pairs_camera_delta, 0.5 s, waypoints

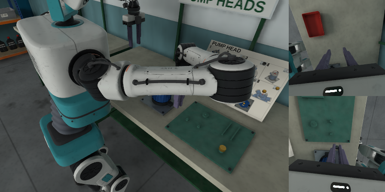R 156 38 797, 0 78 63, -78 39 -48, 12. L -58 -321 1046, -1 78 63, 71 -44 55, 52. Base. Camera 625, 1 -78 -63

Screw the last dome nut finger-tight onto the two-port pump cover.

R: position x=-10 y=-44 z=-10 rotation rx=+0.0 ry=-34.7 rz=-27.5 grip=-12 | L: position x=+0 y=-1 z=+1 rotation rx=+0.1 ry=+0.1 rz=-0.1 | base forward=+0 left=+0 turn_left=+0.0
